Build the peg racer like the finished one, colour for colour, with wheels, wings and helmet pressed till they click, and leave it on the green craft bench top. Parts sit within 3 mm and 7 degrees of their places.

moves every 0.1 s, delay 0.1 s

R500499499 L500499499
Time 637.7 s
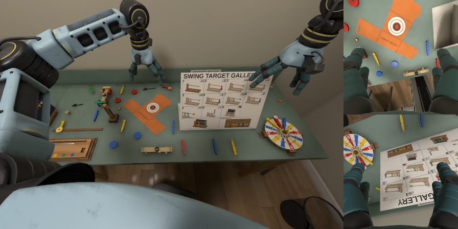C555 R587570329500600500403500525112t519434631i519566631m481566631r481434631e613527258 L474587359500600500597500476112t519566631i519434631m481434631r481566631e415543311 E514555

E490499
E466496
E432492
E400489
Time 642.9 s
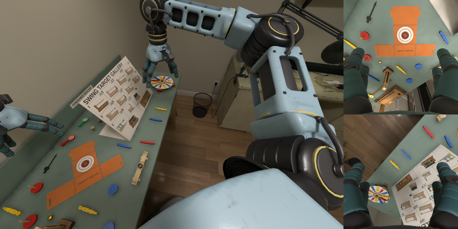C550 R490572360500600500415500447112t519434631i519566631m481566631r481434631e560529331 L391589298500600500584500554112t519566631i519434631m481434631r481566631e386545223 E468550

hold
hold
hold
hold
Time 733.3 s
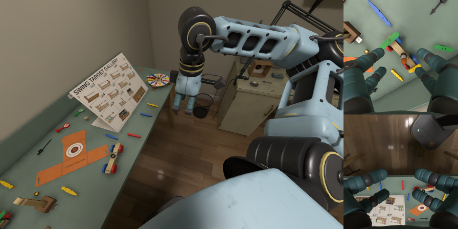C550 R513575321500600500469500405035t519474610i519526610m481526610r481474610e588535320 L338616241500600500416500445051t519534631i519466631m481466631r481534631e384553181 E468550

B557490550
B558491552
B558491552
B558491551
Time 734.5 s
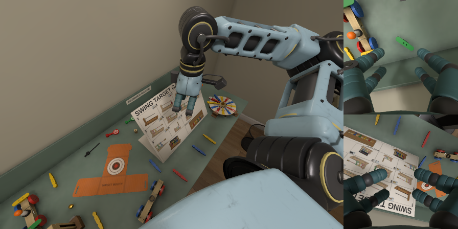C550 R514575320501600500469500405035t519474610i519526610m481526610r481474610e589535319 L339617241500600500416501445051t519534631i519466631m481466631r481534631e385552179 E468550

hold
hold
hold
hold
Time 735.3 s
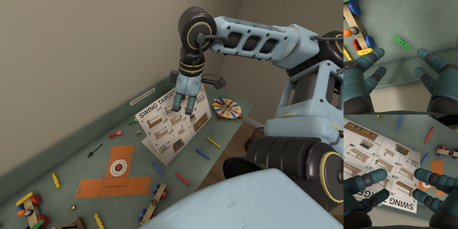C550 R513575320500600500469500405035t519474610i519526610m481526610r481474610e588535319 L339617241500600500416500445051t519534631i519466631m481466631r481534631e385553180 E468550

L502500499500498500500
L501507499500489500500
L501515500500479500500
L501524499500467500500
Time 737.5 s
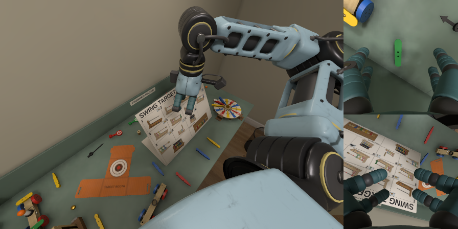C550 R513575320500600500469500405035t519474610i519526610m481526610r481474610e588535319 L339636241500600500495500400109t519563632i519438632m481439632r481562632e384556183 E468550

hold
hold
L500508503t500488500i500512500m500511500r500488500
L499515506
L499515505t500489500i500511500m500511500r500489500
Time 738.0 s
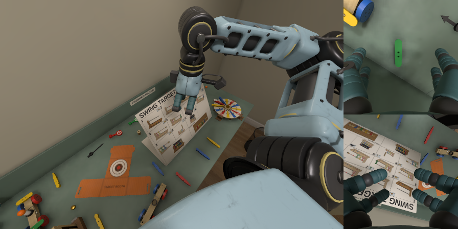C550 R513575320500600500469500405035t519474610i519526610m481526610r481474610e588535319 L339637241500600500495500400103t519559632i519440632m481439632r481560632e384557184 E468550

Lt500490499i500510499m500510499r500490499
Lt500489498i500511500m500510500r500489500
Lt500489493i500511495m500511496r500489495
Lt500485485i500512488m500511489r500488488
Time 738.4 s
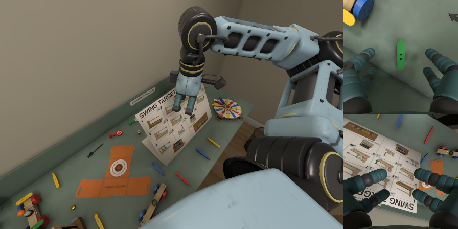C550 R513575320500600500469500405035t519474610i519526610m481526610r481474610e589535319 L338641242500600500495500400076t519545630i519453631m481452631r481547631e383558186 E468550

Lt500485483i500517482m500515484r500483482
Lt500488487i500514485m500515484r500486485
L501503500t500491491i500511488m500512487r500489488
L501511500t500497497i500507493m500509492r500493493
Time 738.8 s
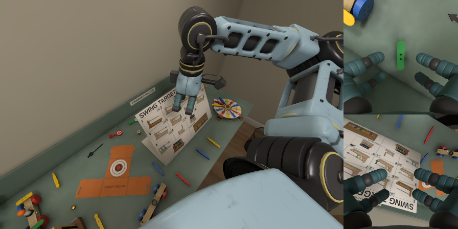C550 R513575320500600500469500405035t519474610i519526610m481526610r481474610e589535319 L338641242500600500495500400041t519528612i519471615m481470616r481529615e383558186 E468550

L501519500t500498498i500502497m500503497r500498497
L501524500500501500500t500499499i500502498m500502498r500498498
L501524500
L501519500
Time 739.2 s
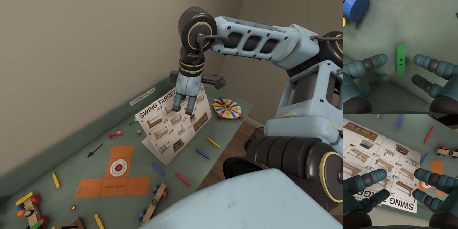C550 R513575320500600500469500405035t519474610i519526610m481526610r481474610e589535319 L338647242500600500494500400033t519525609i519475610m481475610r481525610e383559188 E468550

L501515500t500498499i500503499m500502499r500497499
L501511499500500501500t500499500i500501500m500500499r500499500
L501508499t500501500
Lt500501500i500499500r500501500
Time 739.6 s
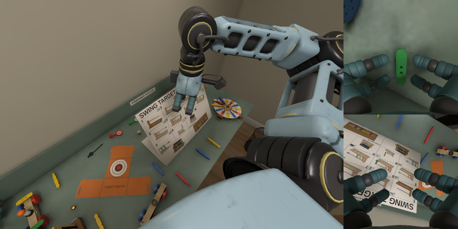C550 R513575320500600500469500405035t519474610i519526610m481526610r481474610e589535319 L338652242500600500494500400030t519523609i519477609m481476609r481523609e383562190 E468550

hold
L501500500
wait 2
Lt500495500i500505500m500505500r500495500
hold
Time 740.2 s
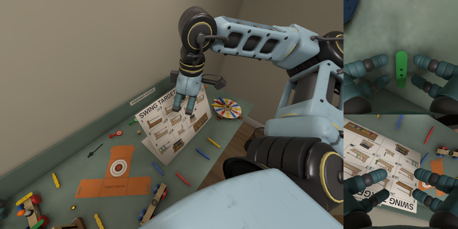C550 R513575320500600500469500405035t519474610i519526610m481526610r481474610e589535319 L338653242500600500494500400032t519524609i519476609m481476609r481524609e383562191 E468550

Lt500495500i500505500m500505500r500495500
Lt500495500i500505500m500505500r500495500
Lt500495500i500505500m500505500r500495500
Lt500495500i500505500m500505500r500495500
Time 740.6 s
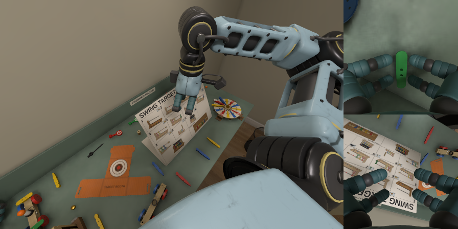C550 R513575320500600500469500405035t519474610i519526610m481526610r481474610e589535319 L338653242500600500494500400019t519517609i519482609m481482609r481518609e383562191 E468550

Lt500495500i500505500m500505500r500495500
Lt500495500i500505500m500505500r500495500
Lt500501500i500500499m500502500r500499500
Lt500500499i500502498m500502499r500498498
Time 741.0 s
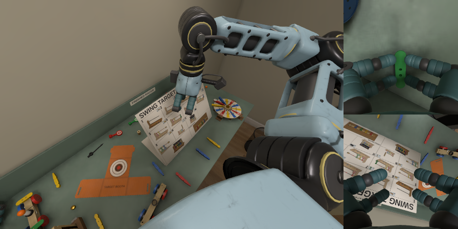C550 R513575320500600500469500405035t519474610i519526610m481526610r481474610e588535319 L338653242500600500494500400010t519512609i519486610m481487609r481513610e383562191 E468550

Lt500498498i500504497m500503497r500496497
hold
L501497499
L501493499i500502500
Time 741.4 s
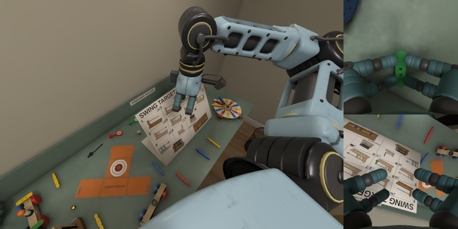C550 R513575320500600500469500405035t519474610i519526610m481526610r481474610e588535319 L338653242500600500494500400006t519511608i519489607m481488607r481511607e383562191 E468550

L501486500500501500500t500498500i500503499m500503499r500497499
L502478501500504500500t500498499
L509472506500510500500
L519466516500517500500i500504498r500497498
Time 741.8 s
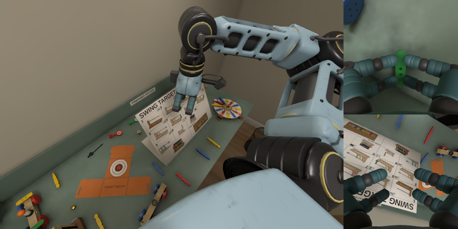C550 R513575320500600500469500405035t519474610i519526610m481526610r481474610e589535319 L339648242500600500491500400006t519511608i519489608m481488608r481511608e383561189 E468550

L532465527500523500500e499487497
L542467537500527500500
L549472544500529500500
L553477548500530499500
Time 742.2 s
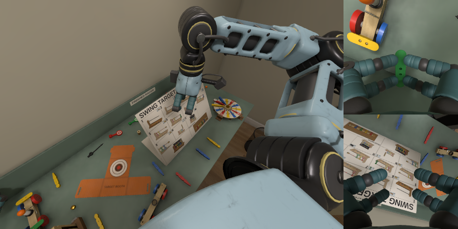C550 R513575320500600500469500405035t519474610i519526610m481526610r481474610e588535319 L348637252499600500467500406006t519511608i519489608m481488608r481511608e383557187 E468550

L555482550500531499500
L556486550500531499500
L557491550500531500500
L557495550501531500500
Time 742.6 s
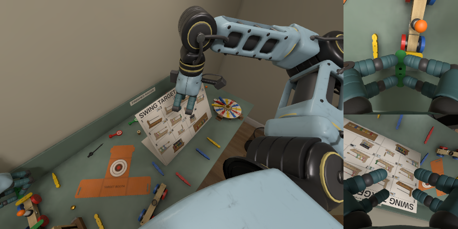C550 R513575320500600500469500405035t519474610i519526610m481526610r481474610e588535319 L366632268499600500436500423006t519511608i519489608m481488608r481511608e382556194 E468550

L557497551501531499500
L557497551501531499500e504501551
L557496551500530499500
L556494550500530500500
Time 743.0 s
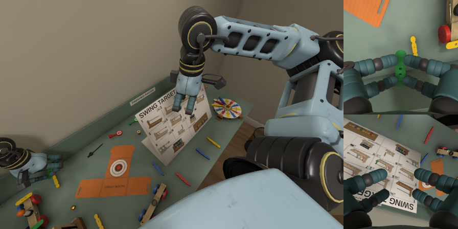C550 R513575320500600500469500405035t519474610i519526610m481526610r481474610e588535319 L384631285500600500413500450006t519511608i519489608m481488608r481511608e381558209 E468550

L556492550501530500500
L555490549501531500500
L552489546501529500500
L546489540501525500500
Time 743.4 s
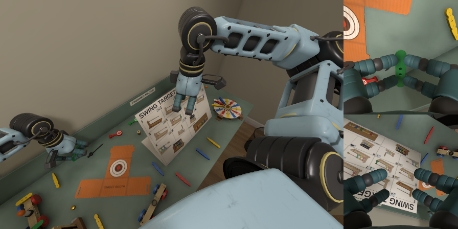C550 R513575320500600500469500405035t519474610i519526610m481526610r481474610e588535319 L402629302500600500402500482006t519511608i519489608m481488608r481511608e386558226 E468550

L535491530501519500500
L521494518
hold
hold
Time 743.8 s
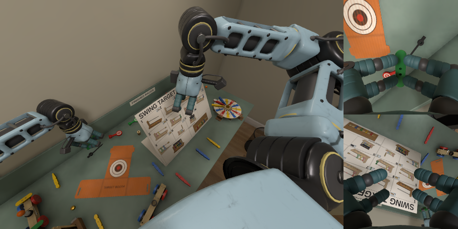C550 R513575320500600500469500405035t519474610i519526610m481526610r481474610e588535319 L413626312500600500400500503006t519511608i519489608m481488608r481511608e391558238 E468550

hold
hold
hold
hold
hold
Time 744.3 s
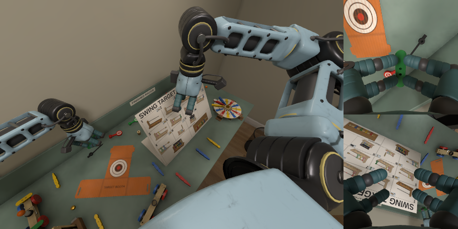C550 R513575320500600500469500405035t519474610i519526610m481526610r481474610e588535319 L413626312500600501400500503006t519511608i519489608m481488608r481511608e392558239 E468550

L499500498
hold
hold
hold
hold
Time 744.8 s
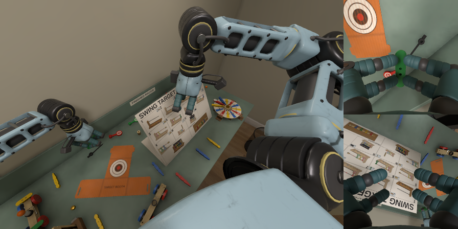C550 R514575320500600500469500405035t519474610i519526610m481526610r481474610e588535319 L413626312500600501400500503006t519511608i519489608m481488608r481511608e392558239 E468550

B498497504
B496492511
L501499498500501500500 B493485521
B490479530
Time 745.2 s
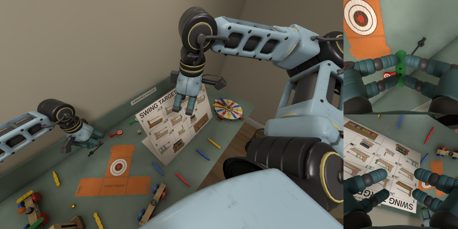C550 R514575320501600500469500405035t519474610i519526610m481526610r481474610e589535318 L413626312500600501400500503006t519511608i519489608m481488608r481511608e392558240 E468550

B487472538
L502499499500500500500 B484467545
B482461553
B481457560
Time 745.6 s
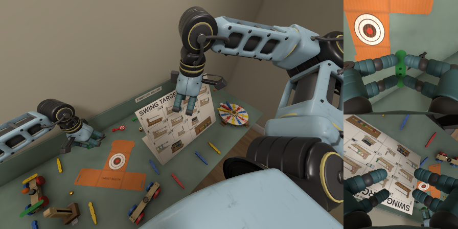C550 R514575320500600500469500405035t519474610i519526610m481526610r481474610e589535317 L413626312500600501400500504006t519511608i519489608m481488608r481511608e390558241 E468550

L501499500 B479452566
B477449570
B476445575
Lt500498499i500504496 B476443578
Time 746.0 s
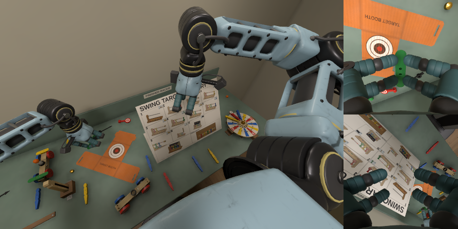C550 R514575320500600500469500405035t519474610i519526610m481526610r481474610e588535317 L413626312500600501400500504006t519511608i519489608m481488608r481511608e390558242 E468550

B475441580
B475440581
B475440582
B475440582
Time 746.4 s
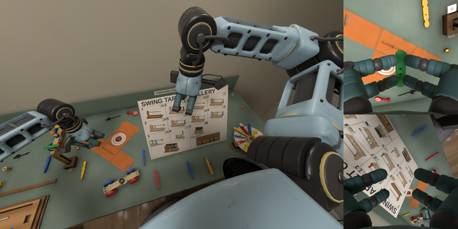C550 R513575320500600500469500405035t519474610i519526610m481526610r481474610e588535317 L413626312500600501400500504006t519511608i519489608m481489608r481511608e389558243 E468550

B475442580
B476444577
B477447572
B479450568
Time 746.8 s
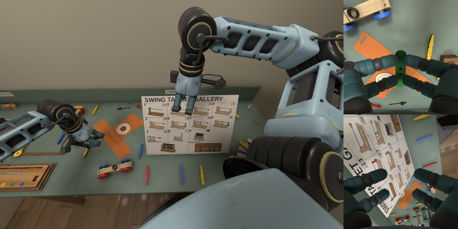C550 R513575320500600500469500405035t519474610i519526610m481526610r481474610e587535317 L413626312500600501400500504006t519511608i519489608m481489608r481511608e389558242 E468550

B480454563
B482459557
B484464549
B486470542
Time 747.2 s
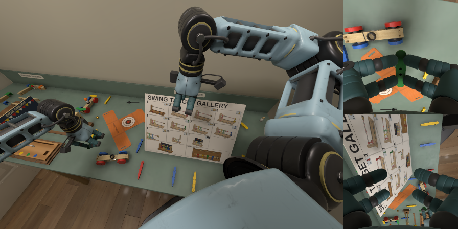C550 R513575320500600500469500405035t519474610i519526610m481526610r481474610e587535317 L412626312500600501400500504006t519511608i519489608m481489608r481511608e390558241 E468550

B488476534
B491482525
B494488516
B497495508
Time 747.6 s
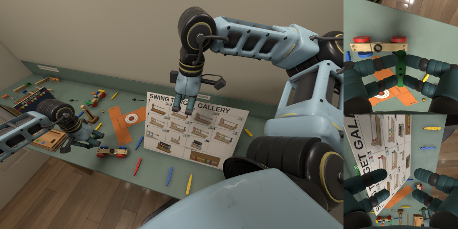C550 R513575320500600500469500405035t519474610i519526610m481526610r481474610e587535319 L412626312500600501400500504006t519511608i519489608m481489608r481511608e391558240 E468550

hold
hold
hold
hold
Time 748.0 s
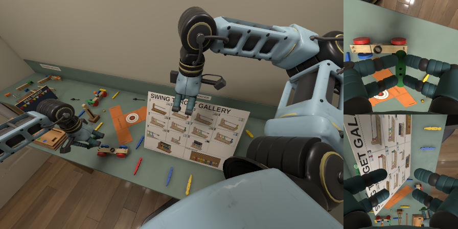C550 R513575320500600500469500405035t519474610i519526610m481526610r481474610e589535319 L413626312500600501400500504006t519511608i519489608m481489608r481511608e392558239 E468550

hold
L499511502
L496524505
L495534507500501500500
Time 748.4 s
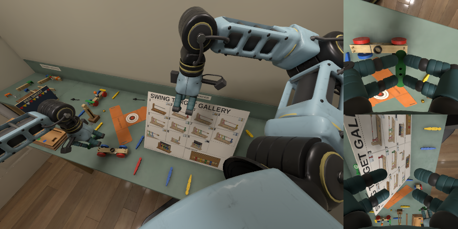C550 R513575320500600500469500405035t519474610i519526610m481526610r481474610e588535319 L412628313500600500400500504006t519511608i519489608m481489608r481511608e392558239 E468550

L496534506
L498524503500501501500
L500513500
L500504499
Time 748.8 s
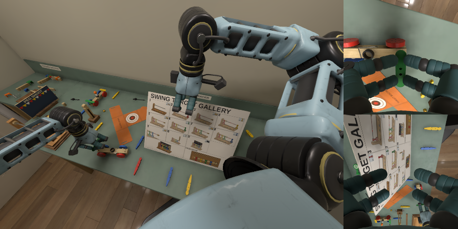C550 R514575320500600500469500405035t519474610i519526610m481526610r481474610e588535319 L411638314500600500400500505006t519511608i519489608m481489608r481511608e395563242 E468550

hold
hold
L498503495500499500500
L497505492500498500500
L497505492i500504498
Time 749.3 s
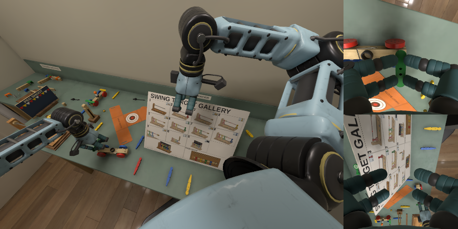C550 R513575320500600500469500405035t519474610i519526610m481526610r481474610e588535319 L411639314499600500400499505006t519511608i519489608m481489608r481511608e395564242 E468550

hold
hold
hold
hold
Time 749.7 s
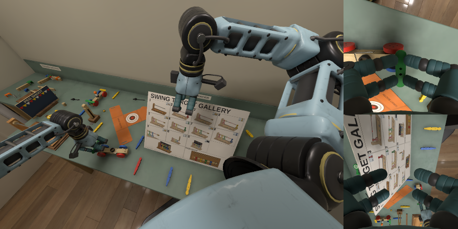C550 R513575320500600500469500405035t519474610i519526610m481526610r481474610e588535319 L411640313499600500400499503006t519511608i519489608m481489608r481511608e394564241 E468550

L500502499
L500504499500501500500
L501505499
L501505500
hold
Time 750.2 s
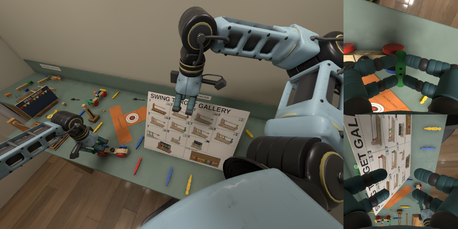C550 R514575320500600500469500405035t519474610i519526610m481526610r481474610e588535319 L411641313500600500400500504006t519511608i519489608m481489608r481511608e394565241 E468550

hold
hold
hold
L500502498
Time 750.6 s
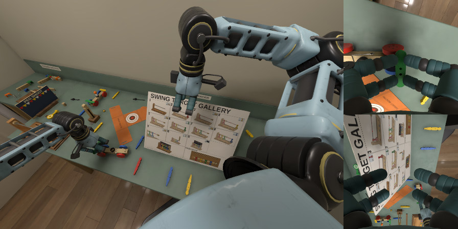C550 R513575320500600500469500405035t519474610i519526610m481526610r481474610e588535319 L411642313499600500400499504006t519511608i519489608m481489608r481511608e395565241 E468550

L500505498
L500507499
L500507499
hold
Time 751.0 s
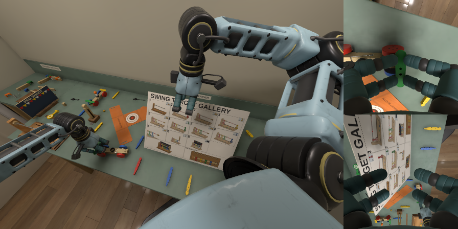C550 R513575320500600500469500405035t519474610i519526610m481526610r481474610e588535319 L411644313500600500400500504006t519511608i519489608m481489608r481511608e395566241 E468550

hold
hold
hold
R505501515500507500500t500501499i500498499m500498499r500502499 Lt500499500i500502499m500502500r500498499
R511502534500514500500t500503499i500495498m500495498r500505498 Lt500500501i500500499m500500499r500500501
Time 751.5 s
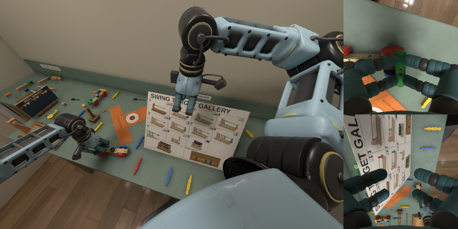C550 R514575320500600500469500405035t519474610i519526610m481526610r481474610e588535319 L411645313499600500400499504006t519511608i519489608m481489608r481511608e395566241 E468550

R519505555500522500500t500501499i500498499m500498499r500502499 Lt500502500i500498500m500498500r500502500
R527508567500528500500t500504499i500495498m500495498r500505498 L500498499t500505500i500495500m500495500r500505500
R539513569501531500500t500499500i500501500m500501500r500499500 L500491499t500509500i500491501m500492501r500509500
R550517564501533499500t500499500 L497483497m500493501
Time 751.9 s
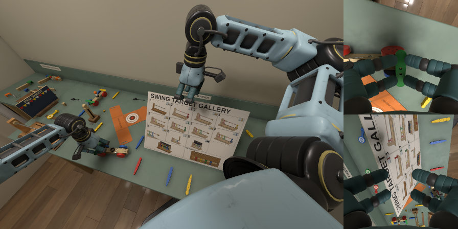C550 R518576335500600499451499413030t519477609i519522609m481522608r481477609e591538318 L411645313499600500400499504010t519513609i519487608m481487608r481513608e395566241 E468550

R562523550501534499500 L488475491m500495501
R571528536502534499500 L476471483t500502500r500503500
R577531521502534499500 L467472478501500499500
R580533511501533499500 L465478476i500499500m500499500
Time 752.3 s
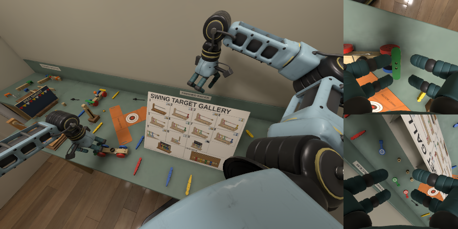C550 R536583353499600499422499437032t519476609i519523609m481523608r481476609e598545312 L407638311499600500400499504024t519520609i519480609m481480609r481520609e392563238 E468550

R581534505501529499500e529533456 L474486482
R582535503501523499500 L485493489
R581537503501514499500
R580538502
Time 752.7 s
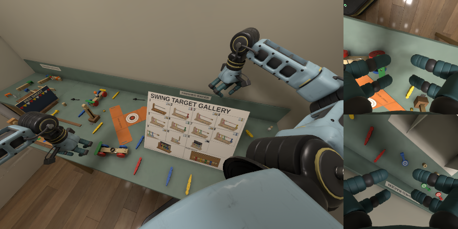C550 R562594358499600500406499466032t519476609i519524609m481523609r481476609e609556299 L398632305500600501400500504026t519521609i519479609m481479609r481521609e387560231 E468550

R577542497
R573546490e510517464
R567553482e508517463
R559559476e506517462
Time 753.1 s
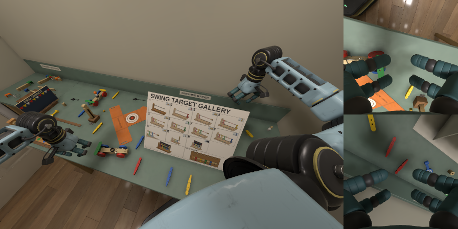C550 R587608358499600500404499472032t519476609i519524609m481523609r481476609e614562286 L398632305500600501400500504026t519521609i519479609m481479609r481521609e387560230 E468550

R550565469e504516462
R542566465e503512464 L500500499
R534561465e501511469
R526551470e500508476
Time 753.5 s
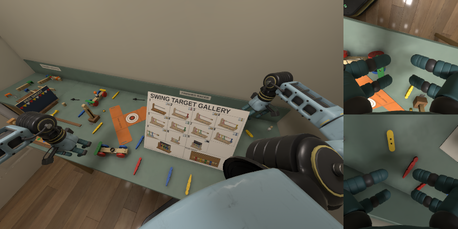C550 R605628350499600500404499472032t519476609i519524609m481523609r481476609e615568274 L398632305500600501400500504026t519521609i519479609m481479609r481521609e387560230 E468550

R516533479e499506485
Re499504493
hold
hold
